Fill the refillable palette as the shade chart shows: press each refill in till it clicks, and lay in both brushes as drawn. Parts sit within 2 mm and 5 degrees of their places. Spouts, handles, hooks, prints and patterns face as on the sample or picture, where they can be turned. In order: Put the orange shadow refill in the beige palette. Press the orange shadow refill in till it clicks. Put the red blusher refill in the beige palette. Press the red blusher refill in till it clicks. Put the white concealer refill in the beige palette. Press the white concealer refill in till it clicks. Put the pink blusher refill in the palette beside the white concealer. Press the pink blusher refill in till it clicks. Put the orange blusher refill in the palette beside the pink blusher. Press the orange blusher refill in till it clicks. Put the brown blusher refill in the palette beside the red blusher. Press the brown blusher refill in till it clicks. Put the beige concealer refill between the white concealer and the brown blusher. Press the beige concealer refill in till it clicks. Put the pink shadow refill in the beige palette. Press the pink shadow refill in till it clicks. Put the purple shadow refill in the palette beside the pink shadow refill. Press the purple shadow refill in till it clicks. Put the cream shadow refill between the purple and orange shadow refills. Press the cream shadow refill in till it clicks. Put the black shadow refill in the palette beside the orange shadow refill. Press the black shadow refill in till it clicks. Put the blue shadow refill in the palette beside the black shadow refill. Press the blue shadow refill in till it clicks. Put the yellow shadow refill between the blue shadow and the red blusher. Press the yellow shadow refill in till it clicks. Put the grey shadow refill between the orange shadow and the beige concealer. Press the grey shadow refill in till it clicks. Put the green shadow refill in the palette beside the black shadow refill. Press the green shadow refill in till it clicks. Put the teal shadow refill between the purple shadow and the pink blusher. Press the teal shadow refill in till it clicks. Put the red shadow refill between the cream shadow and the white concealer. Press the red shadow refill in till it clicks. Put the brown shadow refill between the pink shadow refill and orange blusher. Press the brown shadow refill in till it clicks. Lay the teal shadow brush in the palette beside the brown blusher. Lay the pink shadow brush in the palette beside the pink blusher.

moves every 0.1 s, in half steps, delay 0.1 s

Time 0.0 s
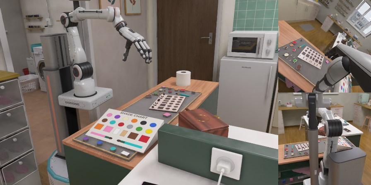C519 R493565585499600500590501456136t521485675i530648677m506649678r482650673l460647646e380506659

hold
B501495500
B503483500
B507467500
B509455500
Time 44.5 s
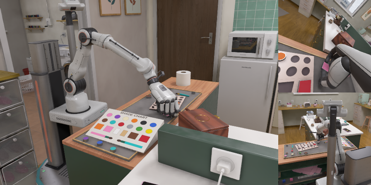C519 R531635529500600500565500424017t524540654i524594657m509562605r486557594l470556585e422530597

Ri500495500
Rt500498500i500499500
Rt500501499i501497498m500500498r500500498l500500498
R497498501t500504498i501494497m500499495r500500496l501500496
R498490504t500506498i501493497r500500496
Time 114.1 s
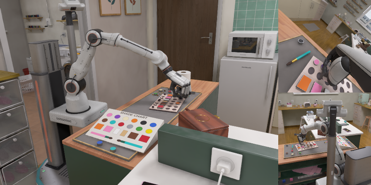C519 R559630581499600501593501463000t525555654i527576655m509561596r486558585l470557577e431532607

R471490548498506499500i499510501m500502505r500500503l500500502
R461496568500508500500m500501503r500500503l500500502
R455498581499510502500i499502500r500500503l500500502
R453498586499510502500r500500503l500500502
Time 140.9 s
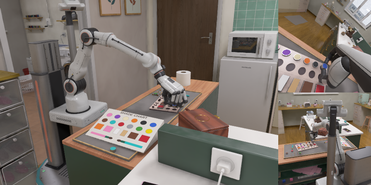C519 R544629545499600501583501444009t525545654i525586656m509564589r485561580l469560573e424530599

R496504498
R497508496
R497512496
R498510499t500505498i501495497
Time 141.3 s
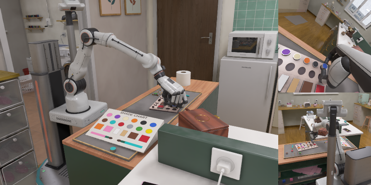C519 R544630545499600501583501444009t525545654i525586656m509564589r485561580l469560572e425530599

R498508499t500502499i500498499
R498504499t500499500i500501500
Rt500499500i500501500
Rt500498500i500502500
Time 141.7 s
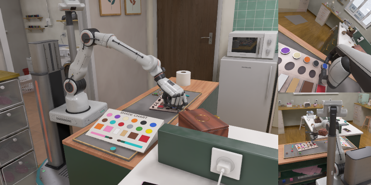C519 R543632544499600501583501444010t524544654i525587656m509564589r485561580l469560573e425531598

Rt500498500i499503500
R500496500t500497500i499503500
R499486502i499503501
R497474501t500505500i500498500m500498517r500496514l501496512
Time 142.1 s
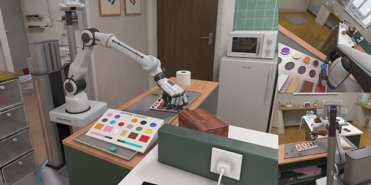C519 R544632544499600501583501444014t524542654i525590656m509564589r485561580l469560572e425531598

R498474499t500507500i500495500
R498484499i501495500
Rt500503500i501495500
R499496502i501495500
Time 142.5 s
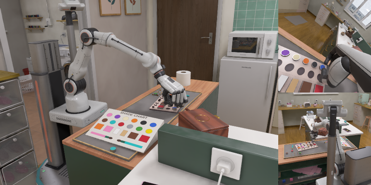C519 R544628544499600501583501444006t524547654i525587657m509561605r486557593l469556584e424530599

Rt500501500i500495500
Rt500502500i500495500
R498500499t500504500i500495500
R498504499t500504500i501495500
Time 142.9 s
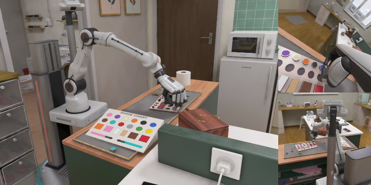C519 R544628544499600501583501444002t524549654i526581657m509562605r486557593l469556584e424530599

R498506499t500504500i501495500
R498506499t500504500i501495500
R497508501t500504500
R497512501t500504500
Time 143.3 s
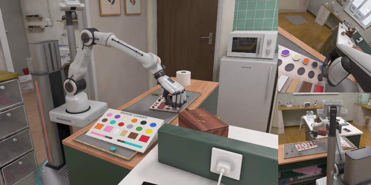C519 R544629544499600501583501444000t524553655i527576657m509562605r486557593l469556584e425530599

R497514501t500504500
R497518501t500501500
R496524500t500502499i500497499m500500499r500501499l501500499
R496528500t501505498i501495498m500500496r500501496l501501496
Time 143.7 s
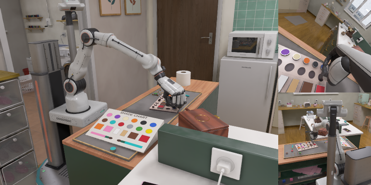C519 R544631544500600501583500444000t524556655i527574656m509562605r486557593l469556584e425530598

R495528502t501507497i501493497m500499495
R495528502m500500495r500500496l501501496
Rm500500495r500500496l501501497
Rm500500496r500501496l501501497
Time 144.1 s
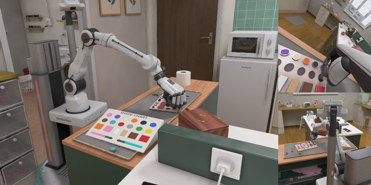C519 R544631544501600501583500444000t524556653i527572654m509561600r486557589l470557580e425531598

R495524502m500500496r500501496l500501497
R495518502m500500496r500501496l500501497
R494510504i501495499l499500498
R494498504t501501500i500501500m500500501r500500501l501499501
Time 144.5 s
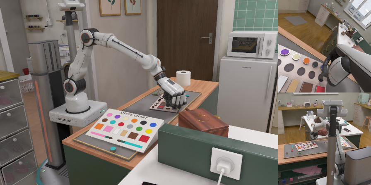C519 R544631544500600501583500444000t524556653i527572655m509562594r486558584l470558576e425531598

R493486501499500502500t500491501i498512501m500498505r500499506l500500504
R485482495495502502500t500484503i497519501m499500509l501498507
R472482485491502505500t500485502m500500504
R449490472487506509500i499509501m500500503r500500503l501498504
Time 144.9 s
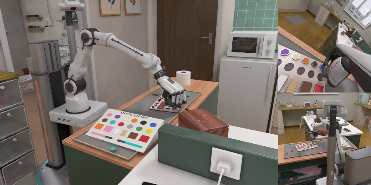C519 R543629544499600499583500444002t524549654i526584656m509560599r486557588l469557580e424530599

R430494456482508514500m500500503r500500503l500500502
R417498450479510517500t500499499m500501504r500500503l500500502
R413500446476510518500r500500503
R411500445475510519500m500501502
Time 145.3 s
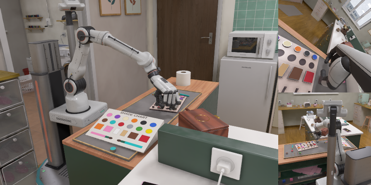C519 R529628535490599488579501439016t524540655i525592657m509561604r486557592l469556584e418527601

R411500445476512522500
R413498446476512522500
R413500446476510522500
R415500446478510523500
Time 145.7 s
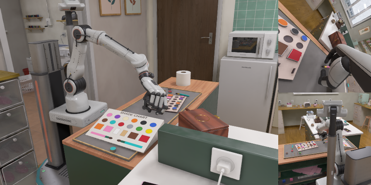C519 R509628522475593473574500433016t524540655i525593657m509562606r486557594l469556585e413525602

R422504450482510520500
R442504464486508516500
R464502478490504511500
R483500490495502506500
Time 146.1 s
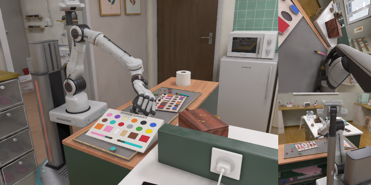C519 R491628511461584463570501428016t524540655i525593657m509562606r486557594l469556585e410524602

R493500497496502503500
hold
hold
R501508498
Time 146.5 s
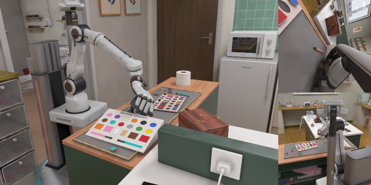C519 R490628510459583462569501428016t524540655i525593657m509562606r486557594l469556585e411524602

R504516497
R504522495
R503520495
R499516497
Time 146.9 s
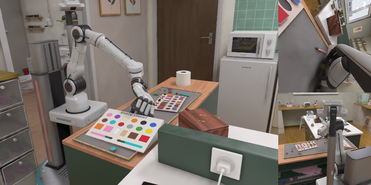C519 R491631509459582461569501428016t524540655i525593657m509562606r486557594l469556585e413525601

R498512499t500503500i500497500
R497506501t500505500i500495500
R497506501i500495500
Ri500495500
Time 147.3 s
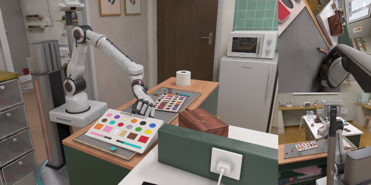C519 R491633509459582461569500428013t524542654i524591657m509562606r486557594l469556585e414526600

Rt500502500i501494500
Rt500502500
R495506502t500503500i501494499
R495502502t500503500i501493499
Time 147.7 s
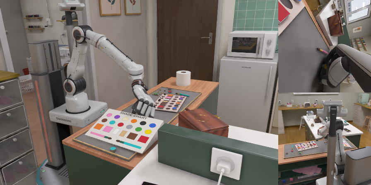C519 R492633508459583461569500428009t524545655i525590658m509562606r486557594l469556585e414526600

R496494505t500503500
R506484512502504501500t500501499i500497498m500500499r500500499l501500499
R523474522500510500500t501504497i501496497m500500496r500500496l501500496
R547472540499520502500t501505497m500499495
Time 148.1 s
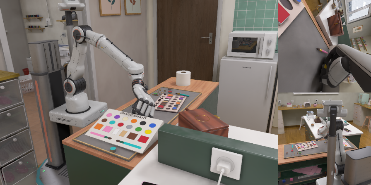C519 R492632509458583462568501427007t524546655i525587658m509562605r486557594l470556585e414526600

R564474557499528502500t501504498m500500495r500500496l501501496
R577482567500532500500t500504498m500500495r500500496l501501496
R581490571500534500500t501505498i501495498m500500496r500500496
R583496572501534503500t501506498m500500496r500501496l500501497
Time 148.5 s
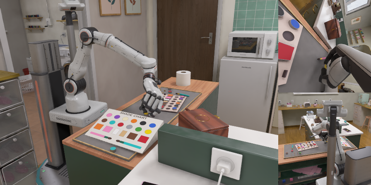C519 R504627521452583470553500415007t525546654i525586656m509562599r486557588l470557579e425530601

R581498571501534503500i501494497m500500496r499501496l500501497
R578500570502534501500t501508497i501493497m500500496r499501496l500501497
R572500567502532501500m500500496r499501496l500501497
R565504559500528500500m500501496l500501497
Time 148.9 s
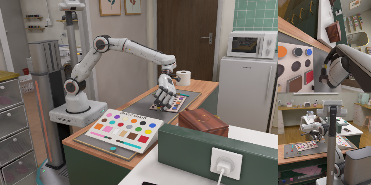C519 R522626537446582483530500405006t525546654i525586656m509562594r486558583l470558575e445543602

R554508550500524500500
R534508531502516501500m500502498r500502498
R516506514502508501500
R503502504
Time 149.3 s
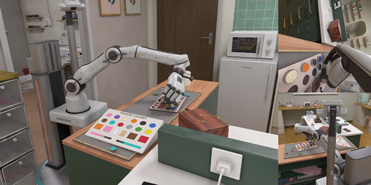C519 R534628548444582493513500401007t525546654i525586656m509563590r486559580l469559573e460559603

Rt501507498i501494498r499502499
Rt500504499i500496499
Rt500503499i500497499m500500501r500501500
Rm500499502r500500502l501500501
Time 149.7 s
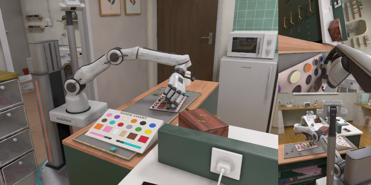C519 R535628549443582494511500401007t525547654i525587657m509564589r485561579l469559572e461561603

Rl501499502
R496500498m500499502
R497500496
hold
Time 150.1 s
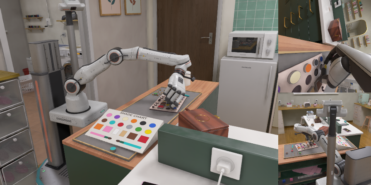C519 R535628549443582494512500401007t525546654i525587657m509563591r486560581l469558574e461561603

hold
R496502500
R496506500
R496506498
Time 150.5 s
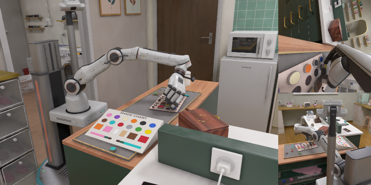C519 R534629549443582494511500401007t525546654i525587657m509563592r486560581l469558574e461561603

R496506498i500498499r500500501
R496506498t500501500i500499500r500499500
R496504498t500499500i500501500r500500499
Rt500498500i500501500r500500499
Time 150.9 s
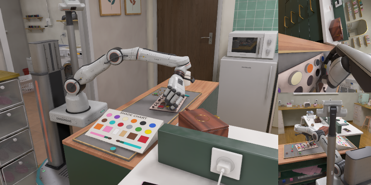C519 R534631549443582494511500401007t525546655i525587657m509563592r486560582l469558574e461561603

Rt500498500i500502500
Rt500497500i499503500
R497498501t500496500i499505500
R497490501t500496500i499505500
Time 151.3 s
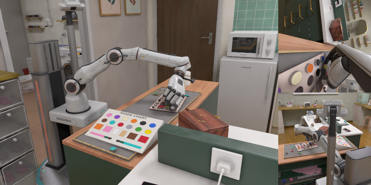C519 R534631548443582494511500401011t524543654i525589657m509563592r486560581l469558574e461561603

R498480499501500498500t500504500i500497500m500499514r500497512l501497511
R496476498502500487500t500507500
R492482498503500475500r500498510
R489488499504500469500i501495500
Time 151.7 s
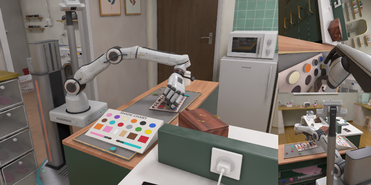C519 R534628548446584494511500401009t524545655i525589657m509561603r486557591l470555583e459558603

R492494498505500467500i501495500
R494498499505500467500t500501500i501495500
R493498501502500468500t500502500i500495500
R491498500502500468500t500503500i500495500
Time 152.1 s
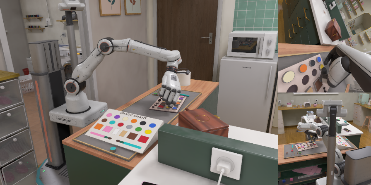C519 R534628548467594497512501401003t524548655i526583657m509562606r486557594l470555585e447544604

R492500498505500467500t500504500i500495500
R492502498505500467500t500504500i501495500
R494504499503500470500t500504500i501495500
R494508499502502481500t500504500
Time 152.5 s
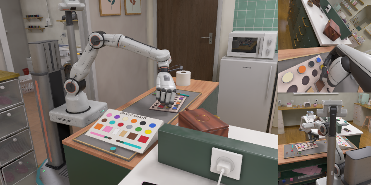C519 R534629549491600500512501401000t524552655i526578657m509562606r486557594l470555585e434534605

R496512498t500504500
R500514500t500504500
R499518502t500500499i500499500
R497522501t501502499i500497499m500500498r500500498l500501498
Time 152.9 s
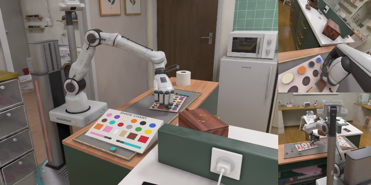C519 R534630549500600501511501401000t524556655i527574656m509562606r486557594l470555585e431532605

R497528501t501505497i501494497m500499495r500500496l501500496
R497528501t501507498i501493498r500500496l501501496
Rm500500495r500500496l501501496
Rm500500495r500500496l501501496
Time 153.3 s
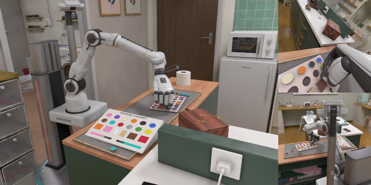C519 R534631548501600500511500401000t524556652i527573654m509561601r486557590l470556581e431532605

Rr500500496
R496524503m500500496r500501496l500501497
R496518503m500500496r500501496l500501497
R496508503i501495499
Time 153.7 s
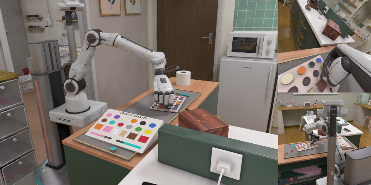C519 R534631548501600500511500401000t524556653i527572654m510561596r486557586l470557577e431532605

R496498503t501501500i500501500m500500501r500500501l501499501
R496486503t500491501i498512501m499500507r499500505l501497504
R494482499499504502500t500484503i497519501m499500506r499499505l501498508
R486482496500510500500t500485502l500499507
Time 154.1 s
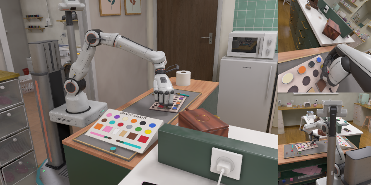C519 R534630549499600501511501401000t524555654i527576655m509561596r486557585l470556577e430532605

R477490492500520500500i498510501m500500503r500500503
R469496485500528500500m500500503r500500503
R466500484500532500500t500499499i500501500m500500503r500500503
R463498485499536502500t500500499m500500503r500500503
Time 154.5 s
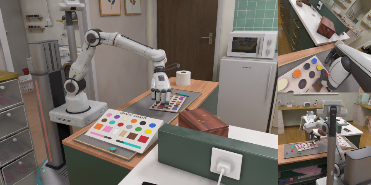C519 R530628547500600501497501400016t524540656i524593657m509561602r486557591l470555584e430532605

R463498485499538502500m500501503
R463500485501536503500
R462500482501536503500
R462500482499536502500
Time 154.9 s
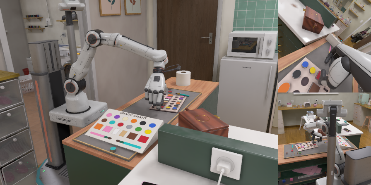C519 R522628544500600500470500405016t524540655i524593657m509562605r486557593l470555584e432533603

R463500485500536500500
R464498483502536501500
R462498482501538503500
R461502484501536503500
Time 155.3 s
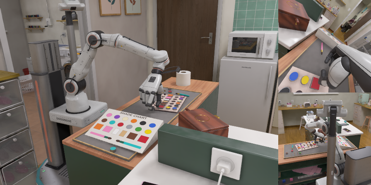C519 R515627540500600501445501417016t524540655i524593657m509562605r486557593l470555584e433534601

R463500485499536502500
R462500482499536502500
R464500483502536501500
R461500484502536501500
